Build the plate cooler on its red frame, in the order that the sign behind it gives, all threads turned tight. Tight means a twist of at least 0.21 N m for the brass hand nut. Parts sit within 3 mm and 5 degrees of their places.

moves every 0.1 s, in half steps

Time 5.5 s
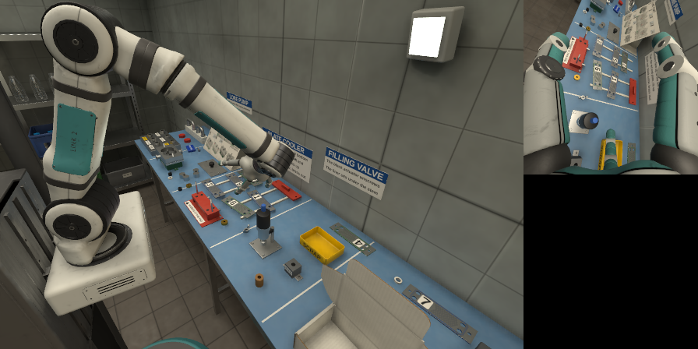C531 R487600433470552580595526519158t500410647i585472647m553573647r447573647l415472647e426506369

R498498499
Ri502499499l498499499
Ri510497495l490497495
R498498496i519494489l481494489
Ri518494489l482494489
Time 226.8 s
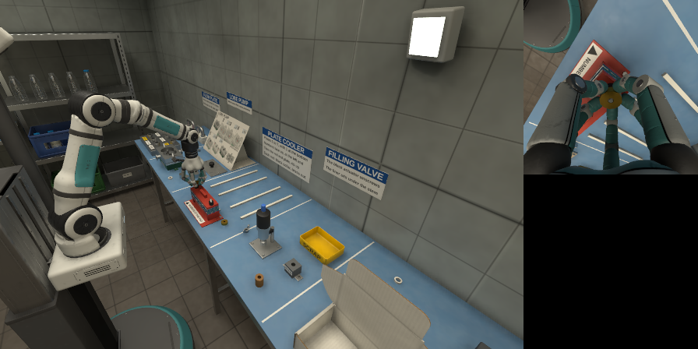C531 R416669517500600500594500533024t500480646i519491646m515514645r491517645l480497645e368555443

R500494497501524498500t500520488i473511481m480481483r512478484l526502484
Ri472513480m478482482r510476484l528500483
Ri473514480m477483482l527498483
R500494497500502500500r509476485l527497484
R500494497500504500500i474514481m476484483r508476485l527496484
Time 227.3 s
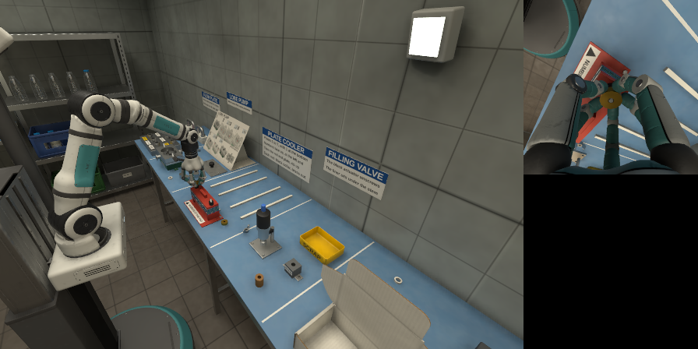C531 R416669517500600501596500527024t500480646i519491646m515513645r492517644l480497645e368555442

R500494497500514500500
R498494499500522500500
R500494497500518500500i474516481m475485483r506476485l526498484
Ri476516482r506474484l522507486
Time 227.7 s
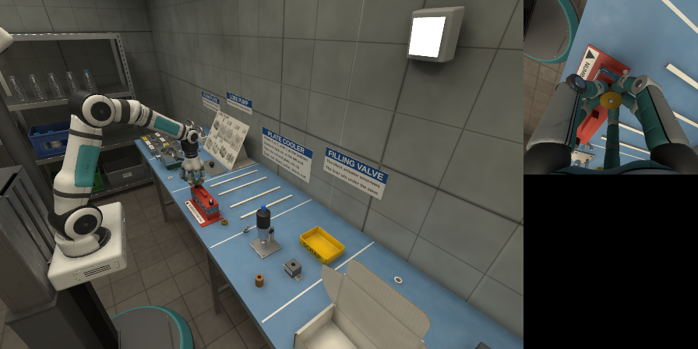C531 R416669517500600500598500518024t500480645i518491646m516513645r492518645l484489644e368555443

hold
Rt501519488i477516482m474486483r505473483l522508486
Rt501515492i482512488m482486487r508480488l517506490
Rt500505498i494504497m493496497r502492497l506502497
Rt500499500i500499500m500501500r500499500l500499500
Rm500501500r499500500
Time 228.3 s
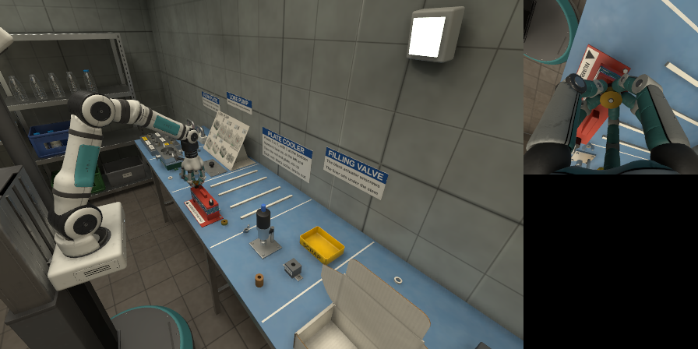C531 R416669517500600500599500517028t500478646i519490646m517514646r492520646l482489645e368555443

Rt500500499i500500499l500500499
Rt500500499i500501499m499501499r499501499l500500499
R500498497t500498499i502500499m501503499r498502499l498500499
Rt500494500i507500500m502507500r494505501l492499501
Rt500493500i509500500m501509501r493504501l490500502
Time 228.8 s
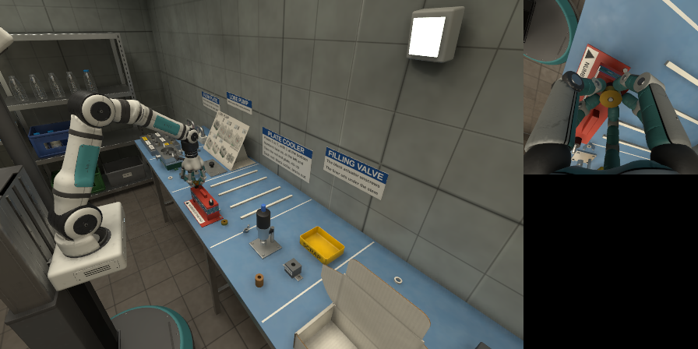C531 R416669517500600500599500516033t500475646i522490646m518517645r490521645l479489644e368555443

Rt500495501i507500501l492501502
Rt500498501i503500501m499504501r496501501
Rl499502501
Ri500501500
Rr499500500
hold
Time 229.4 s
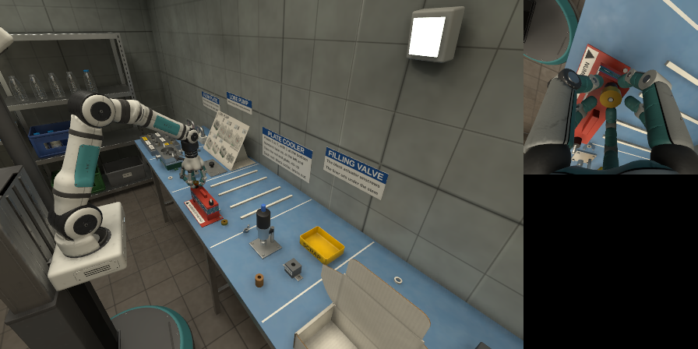C531 R416669517500600500599500516044t500470647i529491647m518524647r483524646l472491647e368555443

R498496499
R498484499
R500472497
R500460497
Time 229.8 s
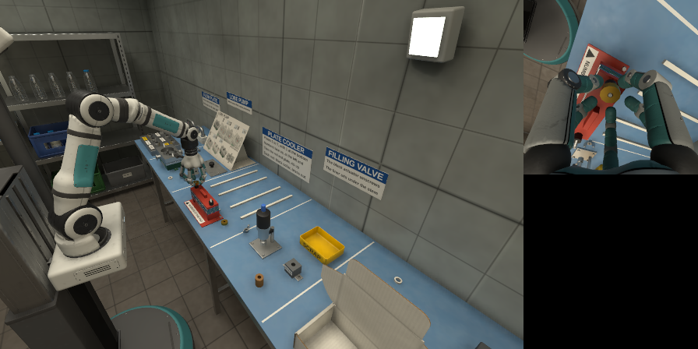C531 R416665517500600500599500516044t500470647i529491647m518524647r483524646l472491647e368554442

R502452491501498498500t500499500i501500500m500501500r499501500l499500500
R524444468505486494500
R549440439509472489500
R565456418513460485500
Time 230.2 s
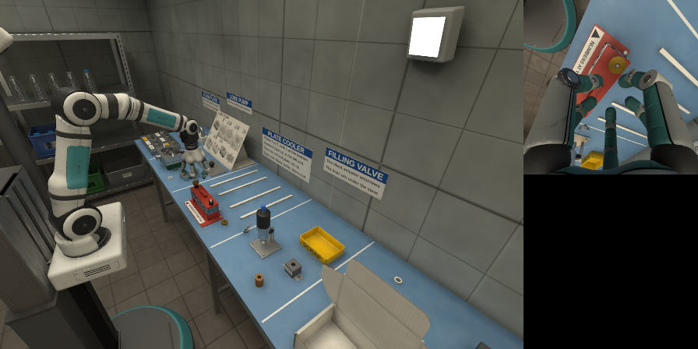C531 R424653509505600506595493530046t500469647i529491647m518525647r482525646l471491647e364551433

R571478411513454479500
R574494410508450478500
R574504413500448479500
R574514416490446487500
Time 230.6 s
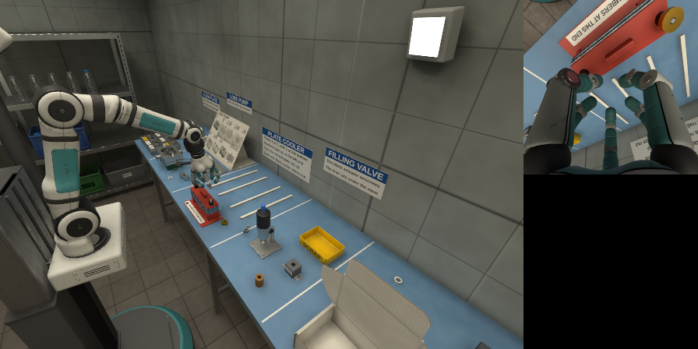C531 R440653490515598514575479562046t500469647i529491647m518525647r482525646l471491647e361548422

R573524418481446497500
R570540421478448507500
R565556430478452513500
R550570448483460514500
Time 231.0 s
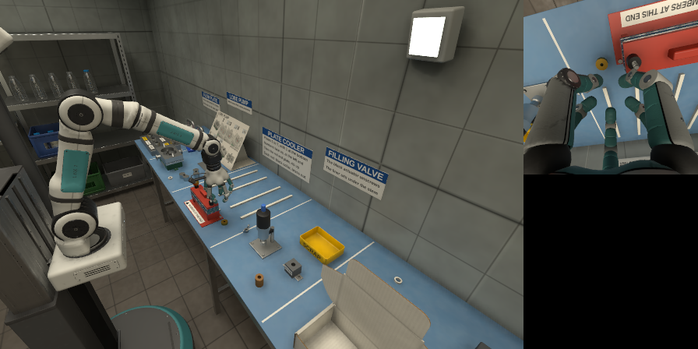C531 R454663475505600504548494588046t500469647i529491647m518525647r482525646l471491647e372551425

R531574466488470511500
R513560482494482508500
R502538491497490503500
R500514497
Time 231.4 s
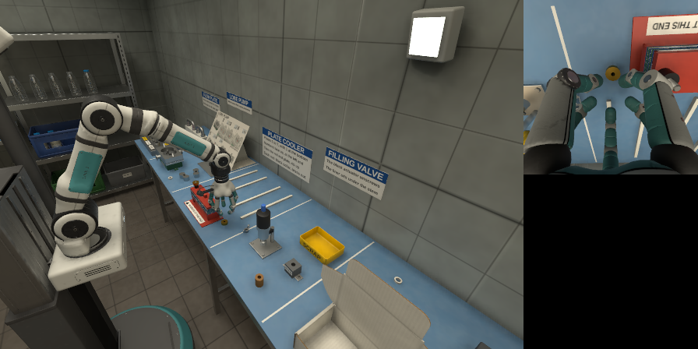C531 R457674471500600500537500593046t500469647i529491647m518525647r482525646l471491647e382556430

hold
R498498499
hold
R500502497
R500524497
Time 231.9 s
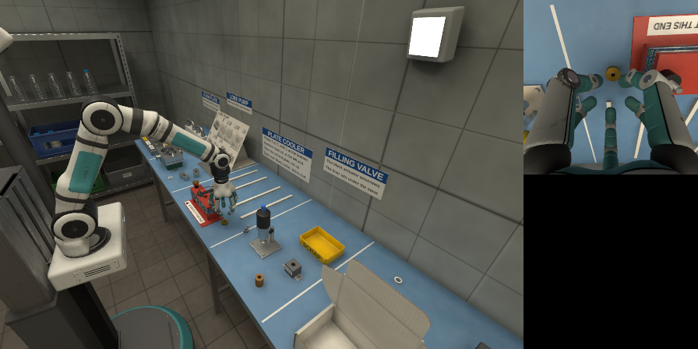C531 R457675471500600500537500593046t500469647i529491647m518525647r482525646l471491647e383556430

R498548496
R498558496
R498558496
R498548499
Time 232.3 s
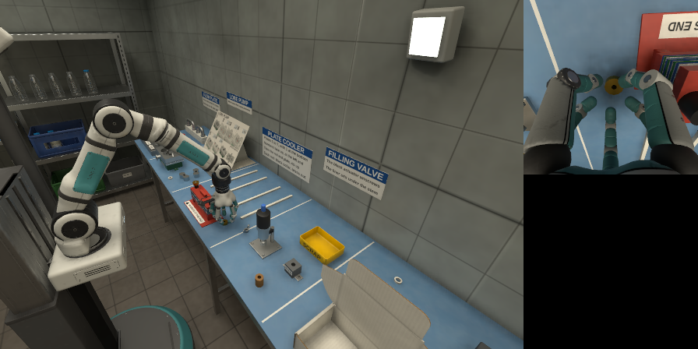C531 R457687471500600500537500593046t500469647i529491647m518525647r482525646l471491647e388559433

R498536499
R500524497
R500516497
R500508497
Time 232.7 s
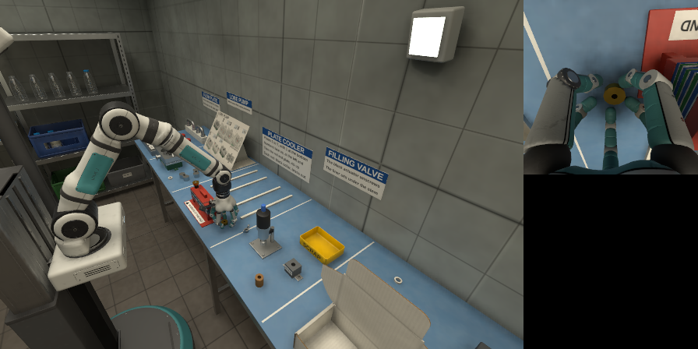C531 R457693471500600500537500593046t500469647i529491647m518525647r482525646l471491647e391561434

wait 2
Rt500502500i498500500m499499500r501499500l502500500
Rt500506500i495501500m497496500r503496500l506501500
Rt500509500i492502500m495493500r505493500l509503500
Rt500511500i490503500m494491500r506491500l505502500
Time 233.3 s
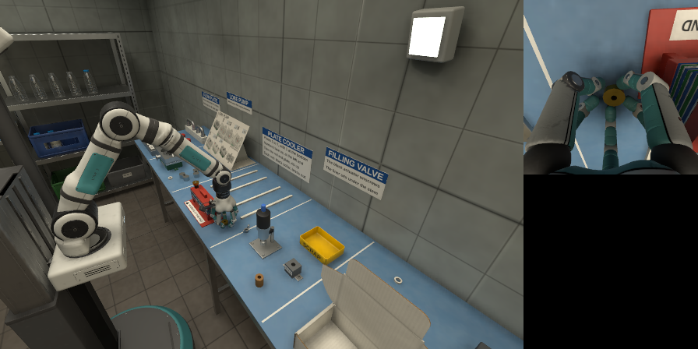C531 R457693471500600500537500593034t500476647i525492647m515521647r485521647l477492647e391562434

Rt500506500i495502500m497496500r503496500l506502500
Rt500504500i494502500m497495500r503496500l505502500
Rt500509495i488504493m493489493r507491494l512504494
Rt500516490i478507486m487480486r513482487l521507486
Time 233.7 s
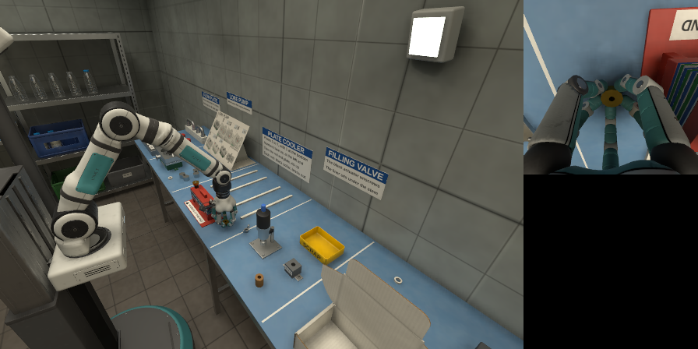C531 R457693471500600500537500593026t500480647i521493647m512518647r488517646l482494646e391562434

Rt500513492i483505489m491484489r510487490l515505490
R498494499t500511494i486505492m493486491r508490493l511504493
R498488499t500512494i483505490m491484490r509488492l513505492
R498478499t500514492i480506488m490481488r510485490l516506490
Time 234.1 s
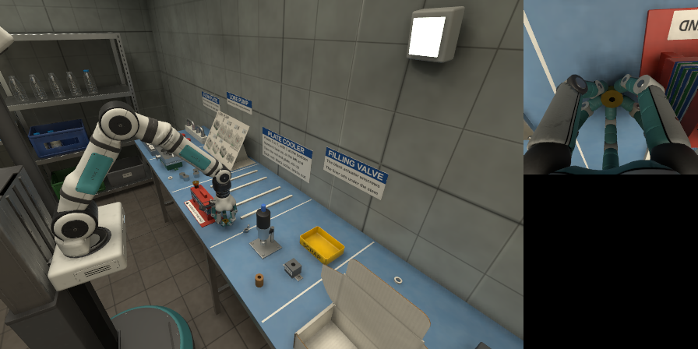C531 R457692471500600500537500593025t500480646i521493646m512518646r488516645l483494645e391561434

R498470496t500515492i479507487m489480487r511484489l517507490
R498460496
R500452497t500518490i476508485m487477484r513481486l520508487
R498448499t500520488i473508482m486475482r515479484l523509485
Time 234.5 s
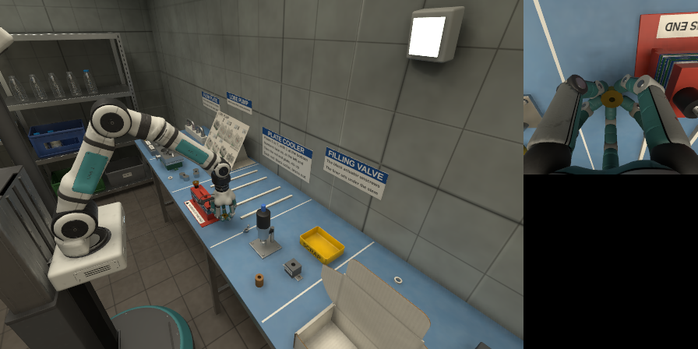C531 R457683471500600500537500593025t500480646i520493646m511518646r489516645l483494645e387558432

R498452499t500522486i470509479m484472479r517477481l525510482
R500470497
R500488497t500521487r516477482
hold
hold
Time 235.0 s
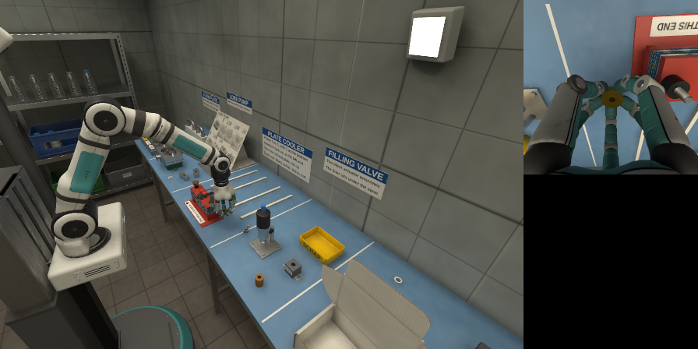C531 R457678471500600500537500593024t500481646i520493646m511518646r489516645l483494645e384557430

Rt500522486i469510478m485471478r516476481
R500496497
R500482497500498500500
R498464499500494500500
R490438502500490500500
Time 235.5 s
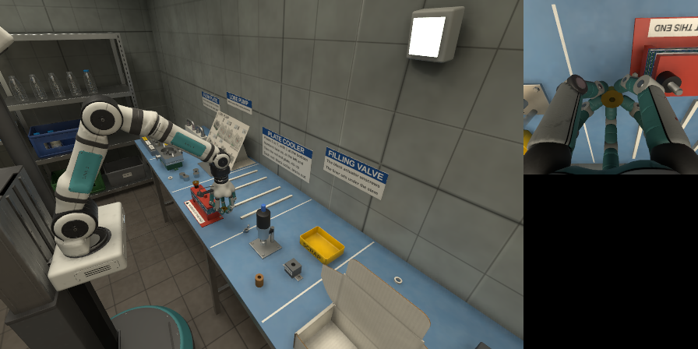C531 R457675471500600500535500594024t500481646i520493646m512518646r489516645l483494645e383556430

R479420509502486501500
R463424521502482501500
R449442532500480500500
R442472534500482500500
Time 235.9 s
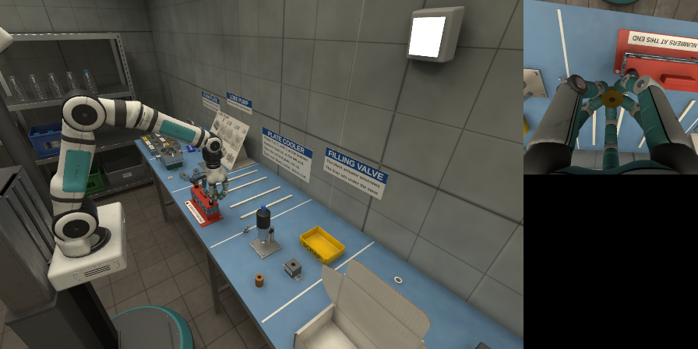C531 R450660476500600500523500597024t500481646i520493646m512518646r489516645l483494645e373551427

R444498531500486500500
R465514520m485470477l524510483
R482516508502496501500
R494510500
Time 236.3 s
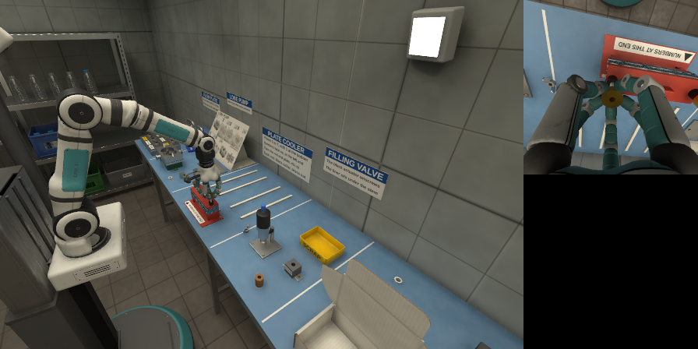C531 R441662481500600500516500599024t500481646i520493646m512518646r489516645l483494645e370550427

hold
hold
R498504496
R498510496497502500500i469510477m486470477r515476481l523510484
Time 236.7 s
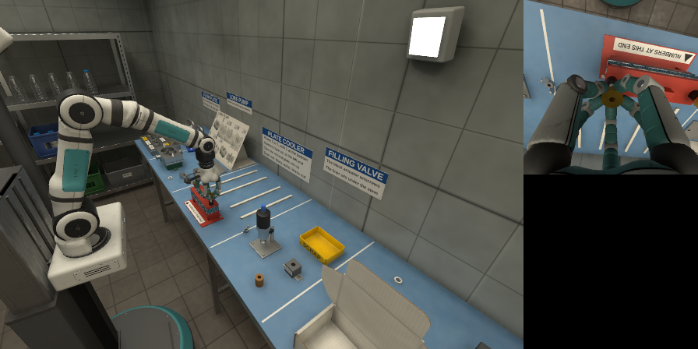C531 R441663481500600500516500599024t500480646i520493646m512518646r489516645l483494645e370551427

R498512496
R500508497500494500500
R500504497501462498500
R500502497500430500500
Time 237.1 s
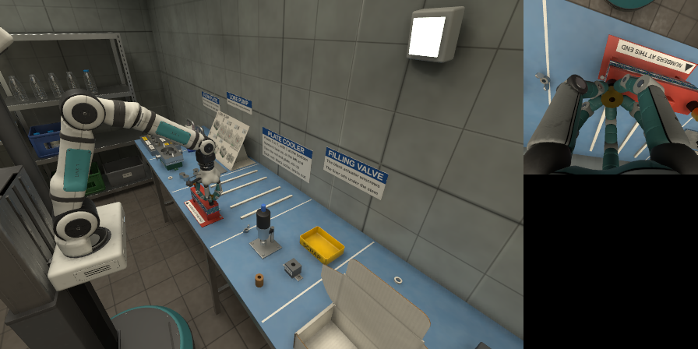C531 R441665481500600500505500600024t500480646i520493646m512517646r489516645l483494645e371551428

R500502500500414500500
R500502500500412500500
R498500499500412500500
R498500499500410500500
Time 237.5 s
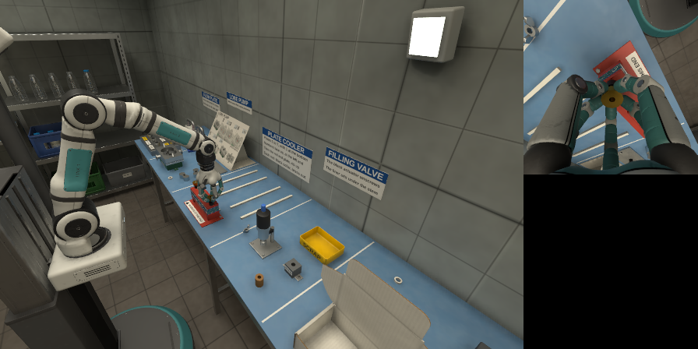C531 R441666482500600499437501578024t500480646i520493646m512517646r489516645l483494645e372551428

R498502499502410501500
R498502499500418500500
R500502497500448500500m486469476
R500504497
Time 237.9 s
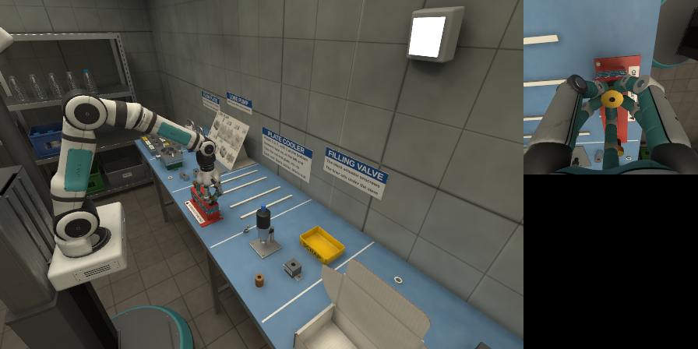C531 R441667482500600499408500540024t500481646i520493646m512517646r489516645l483495645e372551429

R500504497i468511476
hold
Rt501523485l523510485
hold
R501500498501508498500t501521487i470510479m487470478r513477483l521509487
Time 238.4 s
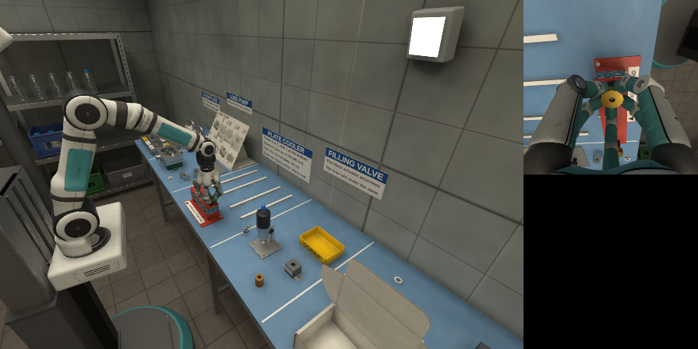C531 R441667482500600499408500540024t500481646i520493646m512517646r489516645l483495645e372552429

R501500498501544498500t501519489i474509482m489473482r511480486l517508490
R501500498500584500500t501516491i477508485m491476485r508483489l513506492
R501500498500604500500t501515492i479508487m492477487r507484491l511506494
R500500497500608500500t501514493i480508488m493479488r506486492l509505495
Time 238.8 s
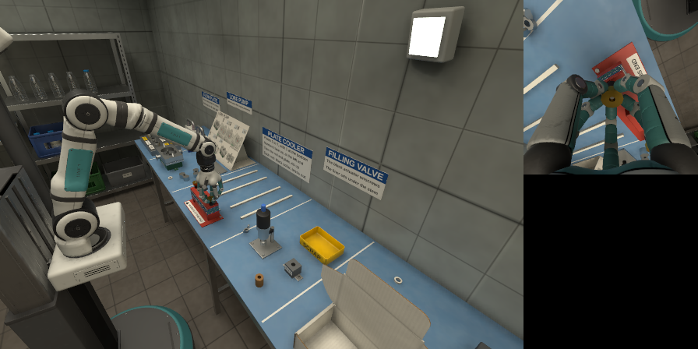C531 R441667482500600499447501585025t500480646i521492646m513517646r489516645l483495645e372552429

R500500497501610498500t501513493i481508489r505487493l508505496
R498500499501610498500t501513493i482508490m494481489r504488494l507504496
R500500500500608500500t501512493i483508490m494482490r504489494
R500500500500608500500t501512493
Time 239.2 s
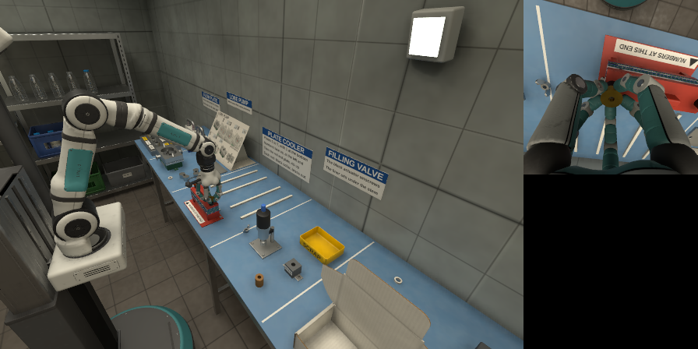C531 R441667482500600499523501597025t500479646i521492646m513516646r488515645l482494646e372552429

R500500500501610498500t501513493l507505496
R500500500501610498500t501514493i482509489m494482490r505489494l509505496
R500500500501608498500t501516492i479509487m493480488r507487492l512506494
R500500503501608498500t501516492
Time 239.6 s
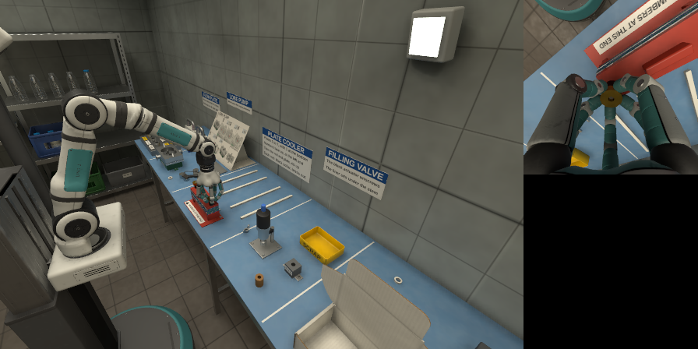C531 R441667481500600499585500552025t500479646i520492646m512516645r488515645l482493646e372552429

R500500503503610500500t501516492
R500500503503610500500t501516491
R500500503501608498500
R502500504501608498500
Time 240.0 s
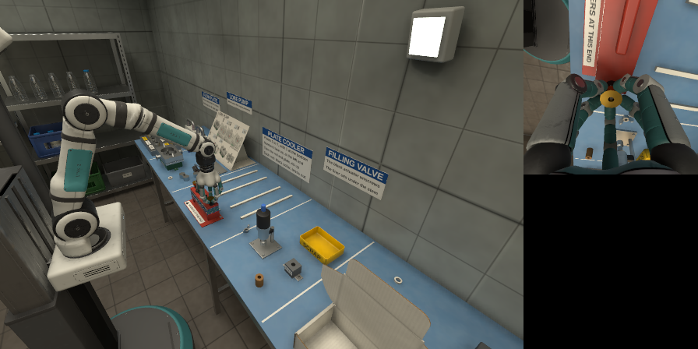C531 R441667481500600499597500476025t500479646i520492646m512517645r488515645l482493646e372552429

R503500503501610498500
R503500503501610498500t501516492m493479488r508486492l513507493
R503500503501608498500
R505500504501608498500
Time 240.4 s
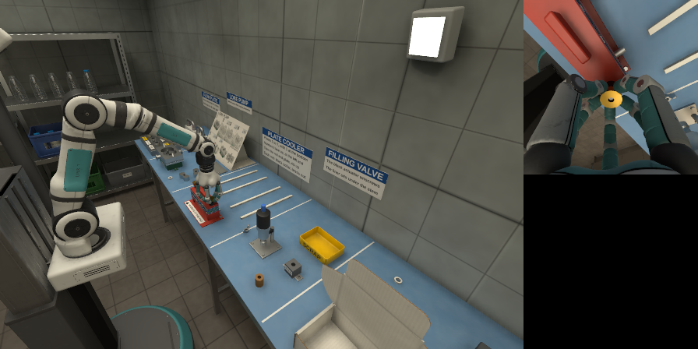C531 R441667481500600499559500419025t500479646i520493645m511517646r487515646l482494646e372552429

R505500504501610498500
R504500501501610498500t501515492i481507488m495479488r508487492l512506493
R504500501501608498500t501512494i485506492m493484491r507489494l509504495
R504500501500608497500t500505498i494502497m498493497r503496498l504502498
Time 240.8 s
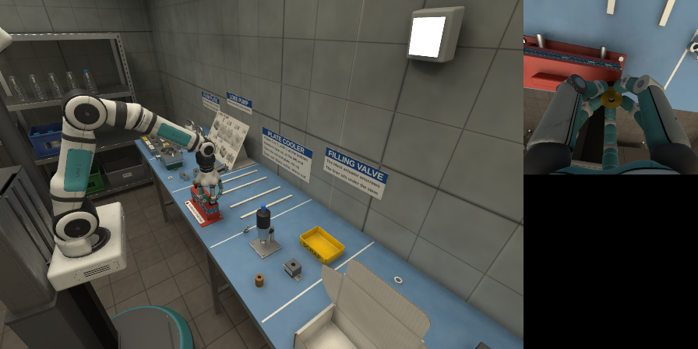C531 R441667482499600500475500403025t500480646i520494646m511518646r487516646l481494646e372552429

R504500501500606497500t500499500i500499500m500499500r499500500l500500501
R504500501501574498500i500499500m501500500l499500500
R504502498t500499500i500499500r499500500l499499500
R501500498500508500500t500499499i501500499m501500499l499499499
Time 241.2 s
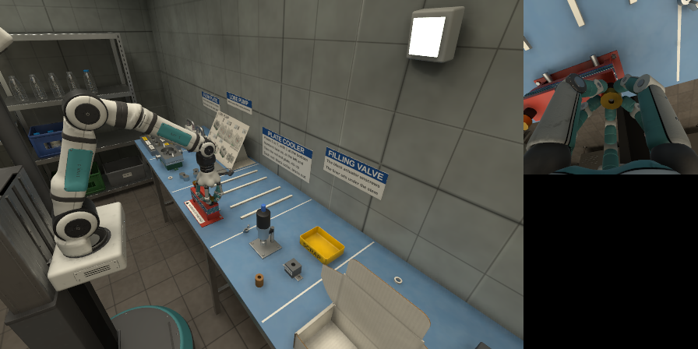C531 R441668482500600500437500422030t500478646i520493646m512520646r485519647l479494647e372552429

R501500498t500497500i503500500m502501499r499500499l498499500
Rt500493500i507498500m504504499r497503498l493497499
Ri506498501m505505500r497504499l493498500
R500498497500496500500m504503501r497505500
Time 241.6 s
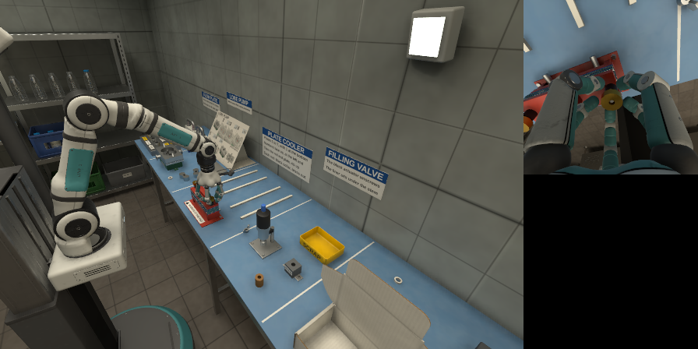C531 R442668482500600499437499422041t500472646i526491646m516524646r483522646l474491646e373552429

R498498496500460500500m502501501r499503501
R498498496500420500500t500499501i501500501r500501501
R497498497502400501500
R498498499502396501500i501500500
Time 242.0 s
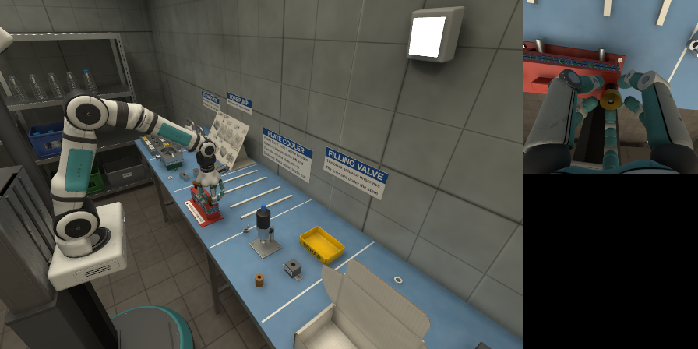C531 R441668482500600500490499401044t500471647i528491647m517524646r482524647l472491646e373552429

R500498497500396500500
R500498497500396500500
R498498496500396500500
R498498496502396501500
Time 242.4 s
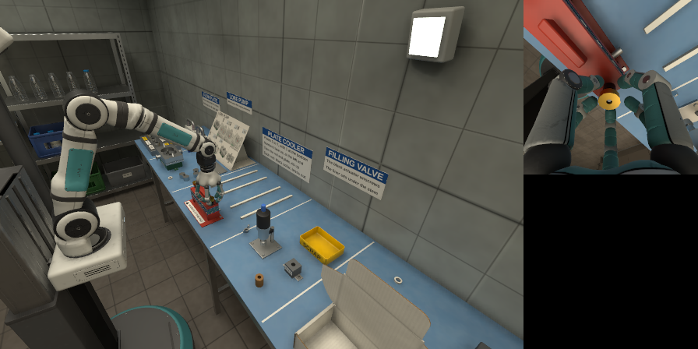C531 R441668482500600499562499422043t500471647i528491646m517524646r482524647l472491646e373552429

R500498497502394501500t500501500r501499500
R500498497500394500500t500503499i498501499m499498499r502498499l502500499
R500498497500396500500t500506498i493502498m496494498r505494498l506502498
R497498497500396500500t500501500i499500500m499499500r500499500l501500500
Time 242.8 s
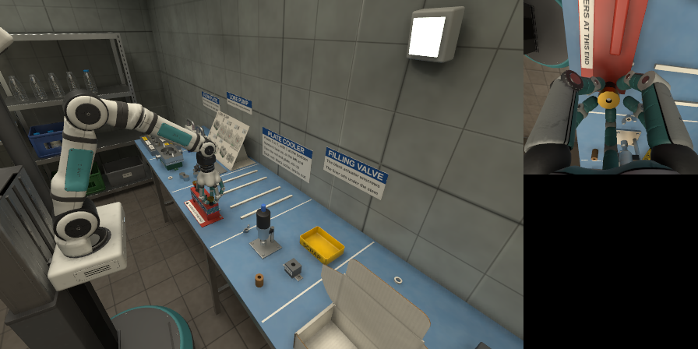C531 R441668482500600499599500488036t500474646i525492645m516521645r485521646l475492645e373552429

R498498496500396500500
R500498497500396500500t500497501r498502501
R500496497502396501500
R500498497502394501500
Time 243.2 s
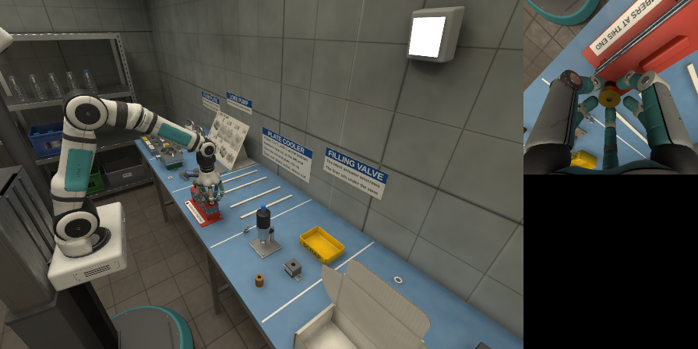C531 R441668482500600500579500561040t500472647i526491646m516522646r484522647l474491646e372552429

R498498496500394500500
R498498496500396500500
R498498499500396500500
R498498499500396500500
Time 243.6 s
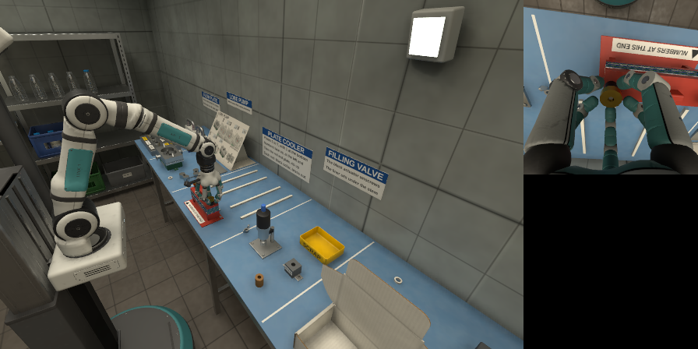C531 R441668482500600500513500599040t500472647i526491646m516523646r484522647l474491646e372552429

R500498497500396500500
R498498496500394500500
R498498496500394500500
R498498499500396500500
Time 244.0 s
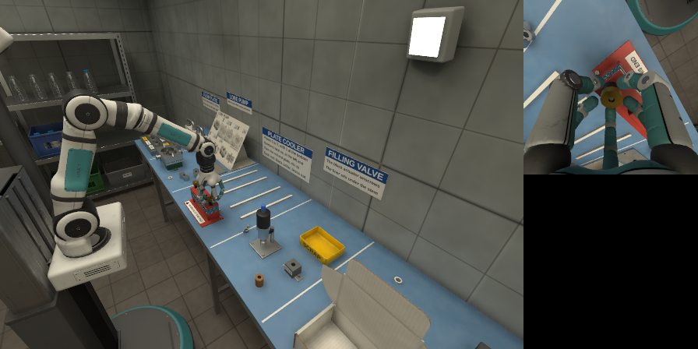C531 R441668482500600499447500585040t500472647i526491646m516523646r484522647l474491646e372552429

R500496497500396500500
R500498497500396500500
R498498496502396501500
R498498496502394501500t500503500i498501501m499498501r502498500l501500501
